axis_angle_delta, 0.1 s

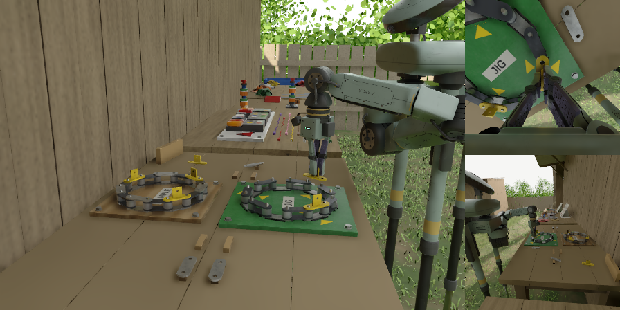R 477 189 85, 0 0 -100, -74 -68 0, 3. Base. Camera 705 1310 412, 0 -97 -25, -100 0 0

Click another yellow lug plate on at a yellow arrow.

position: 0.0 0.0 -0.5; gripper: 0.0
base: 0.0 0.0 0.0
